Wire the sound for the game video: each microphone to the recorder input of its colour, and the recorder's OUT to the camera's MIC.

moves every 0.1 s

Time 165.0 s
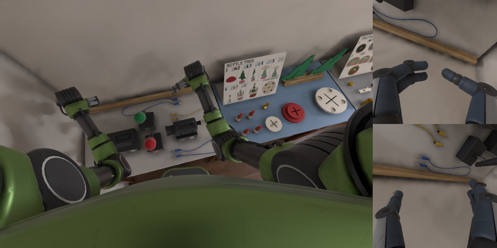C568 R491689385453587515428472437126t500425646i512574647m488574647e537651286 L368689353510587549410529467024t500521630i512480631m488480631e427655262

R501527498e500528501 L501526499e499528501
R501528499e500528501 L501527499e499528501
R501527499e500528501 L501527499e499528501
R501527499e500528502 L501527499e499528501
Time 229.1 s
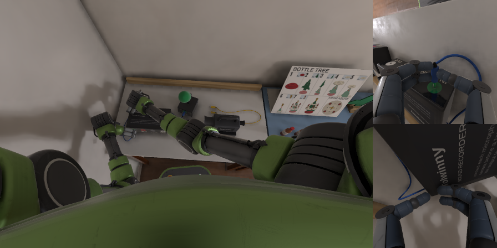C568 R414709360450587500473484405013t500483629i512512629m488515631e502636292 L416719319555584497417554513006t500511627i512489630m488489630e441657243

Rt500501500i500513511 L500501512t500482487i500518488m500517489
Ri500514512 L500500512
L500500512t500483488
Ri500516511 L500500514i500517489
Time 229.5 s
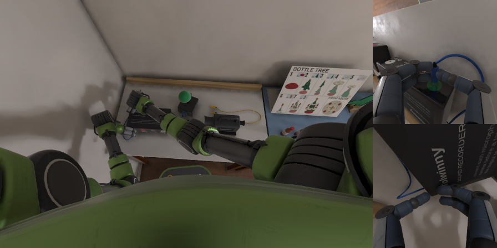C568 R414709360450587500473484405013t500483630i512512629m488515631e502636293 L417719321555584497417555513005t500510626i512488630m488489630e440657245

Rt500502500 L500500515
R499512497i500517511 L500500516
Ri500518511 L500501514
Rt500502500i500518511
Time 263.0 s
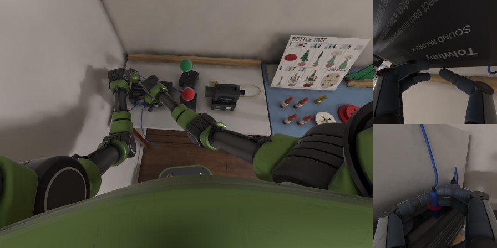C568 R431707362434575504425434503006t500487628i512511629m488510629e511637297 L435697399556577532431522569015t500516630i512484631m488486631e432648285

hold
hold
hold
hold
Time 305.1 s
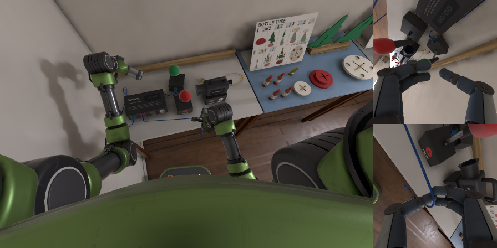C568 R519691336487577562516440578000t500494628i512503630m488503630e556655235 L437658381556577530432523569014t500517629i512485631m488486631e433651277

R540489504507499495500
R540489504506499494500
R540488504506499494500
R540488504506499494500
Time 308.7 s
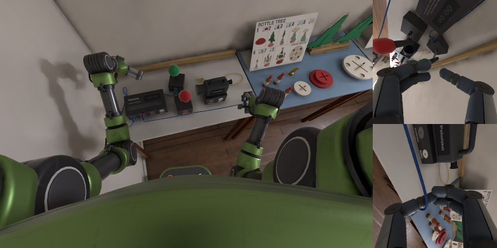C568 R574682357490570571490428569000t500495628i512503630m488503630e549657252 L437658381556577531432523569014t500517629i512485631m488486631e433651277

hold
hold
hold
hold
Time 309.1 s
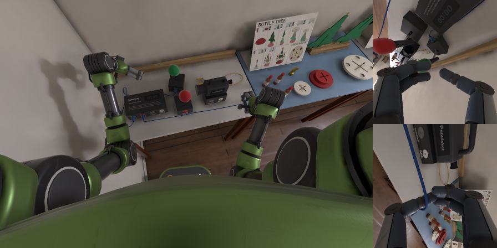C568 R574682357490570571490428569000t500495628i512503630m488503630e549657252 L437658381556577531432523569014t500517629i512485631m488486631e433651277

hold
hold
hold
hold
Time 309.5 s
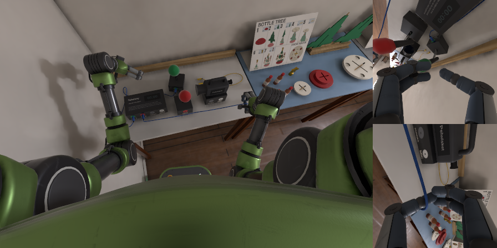C568 R574682357490570571490428569000t500495628i512503630m488503630e549657252 L437658381556577531432523569014t500517629i512485631m488486631e433651277

hold
hold
R501500500
R501501503500499500500
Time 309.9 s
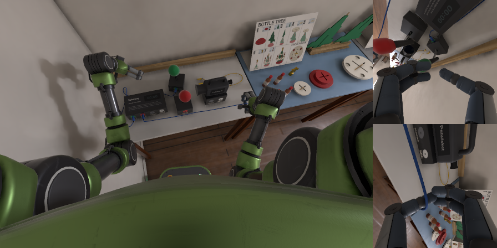C568 R574682357490570571490428569000t500495628i512503630m488503630e549657252 L437658381556577531432523569014t500517629i512485631m488486631e433651277

R503502509499498500500
R504504516499496500500
R506506523498495500500
R507508525497494500500
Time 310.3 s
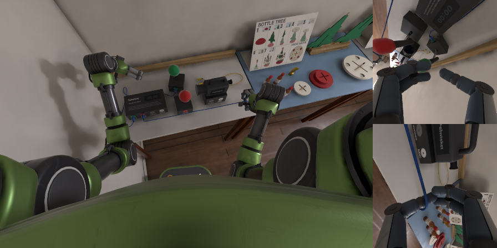C568 R575683361488570570488429569000t500495628i512503630m488503630e551657257 L437658381556577531432523569014t500517629i512485631m488486631e433651277

R507510526497494499500
R506512524496494499500
R505514523495494498500
R504517520493494498500
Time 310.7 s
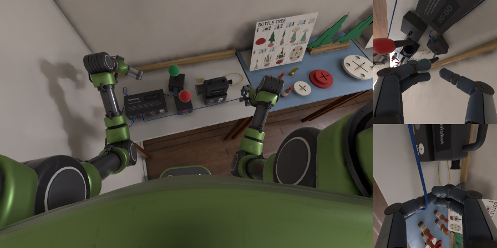C568 R577688370483574565482433572000t500495628i512503630m488503630e554656266 L436658381556577531432523569014t500517629i512485631m488486631e433651277

R504521517492494498500
R503524513491494497500
R502526510491494497500
R500527506490494496500
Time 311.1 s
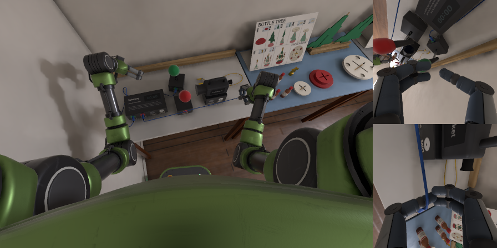C568 R578697375482581556475441577000t500495628i512503630m488503630e557654275 L436658381556577531432523569014t500517629i512485631m488486631e433651277

R500527502489495496500
R500527497489495496500
R500526494490496496500
R500526491490496496500
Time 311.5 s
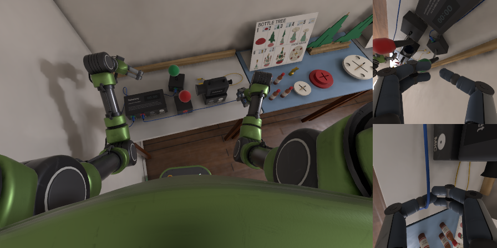C568 R578705374482587546469451581000t500495628i512503630m488503630e558653280 L436658381556577531432523569014t500517629i512485631m488486631e433651277

R500526489490497496500
R501526488491497496500
R501526488491498496500
R500526488491498496500
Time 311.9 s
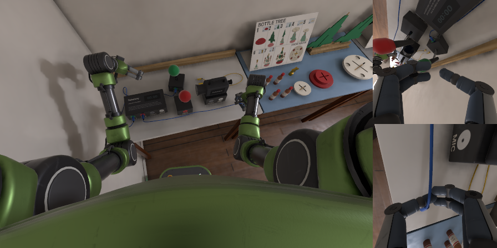C568 R578715370485593535463462585000t500495628i512503630m488503630e557652282 L436658381556577531432523569014t500517629i512485631m488486631e433651277

R500525488492499497500
R500526488492499497500
R500525489493499497500
R500522491494499497500
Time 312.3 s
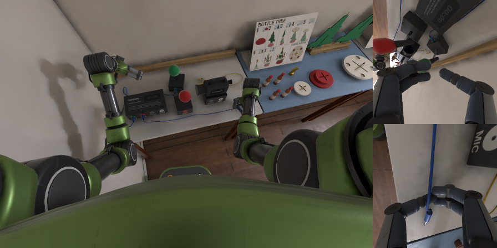C568 R578722367488595527461470587000t500495628i512503630m488503630e557652284 L436658381556577531432523569014t500517629i512485631m488486631e433651277

R500517492495499497500
hold
hold
hold
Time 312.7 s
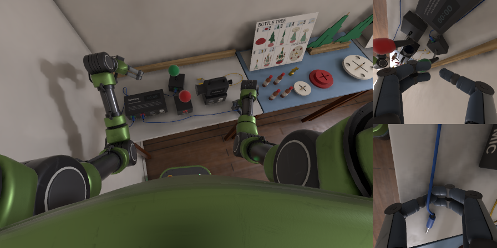C568 R578727365490597523460475588000t500495628i512503630m488503630e557651285 L436658381556577531432523569014t500517629i512485631m488486631e433651277

R499500499
hold
hold
Rt500502499
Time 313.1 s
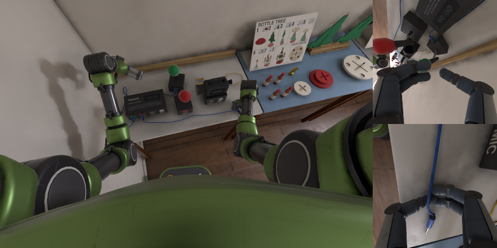C568 R578727365490597523460475588000t500495628i512503630m488503630e557651285 L436658381556577531432523569014t500517629i512485631m488486631e433651277

hold
R499500499
hold
hold
hold
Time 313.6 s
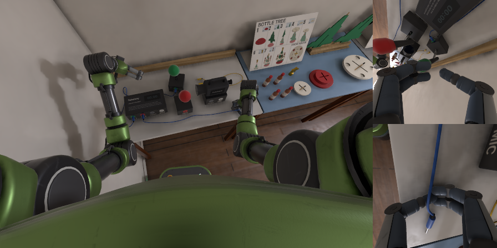C568 R578727365490597523460475588000t500495628i512503630m488503630e557651285 L436658381556577531432523569014t500517629i512485631m488486631e433651277

R499499501499500500500
R498499503t500501500i500500499m500500499
R497498505t500495501i500506500m500506500
R497497505499500500500t500495502i500506501m500505501
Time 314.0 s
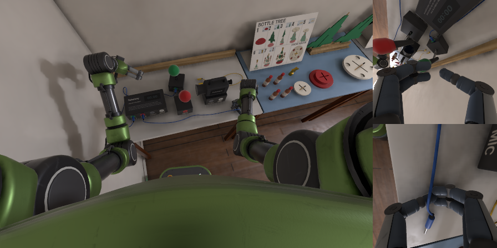C568 R577727366490597522460476588000t500494628i512505630m488505630e557651287 L436658381556577531432523569014t500517629i512485631m488486631e433651277

R498497505t500488501i500512501m500512501
R498497504499500499500t500493502i500505501m500505501
R498498503t500487501i500509500m500509500
R498498503499500499500t500491501i500504500m500504500
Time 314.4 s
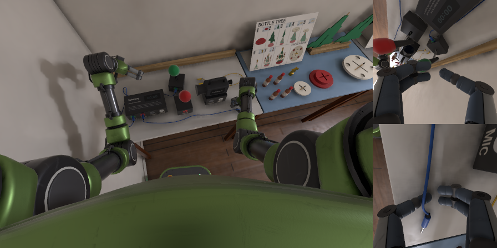C568 R577726368491597521460477589012t500485629i512514631m488514631e557650289 L437658381556577531432523569014t500517629i512485631m488486631e433651277

R498498503t500486500i500508500m500508500
R498498503499500500500t500490501i500504500m500505500
R498497504499500500500t500488500i500507500m500507500
R498496504498500500500t500490501i500506500m500506500
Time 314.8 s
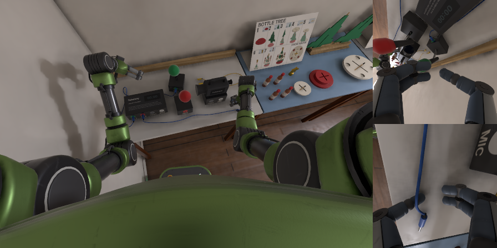C568 R576725369491598520460479589031t500473629i512521631m488521631e557649291 L437658381556577531432523569014t500517629i512485631m488486631e433651277

R498494503t500490500i500506500m500506500
R498492503499500499500t500491500i500507500m500507500
R498490503499500499500t500499500
R498489504t500502502i500506501m500506501
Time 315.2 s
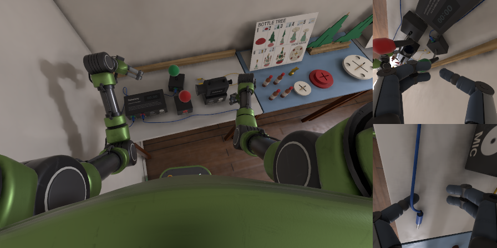C568 R575723370492598518460480589048t500463629i512529631m488529631e557648292 L436658381556577531432523569014t500517629i512485631m488486631e433651277

R499491503
R499493502499500499500t500500504i500505504m500505504
R499496501t500499504i500504504
R499497501499500499500t500497505i500504505m500504505
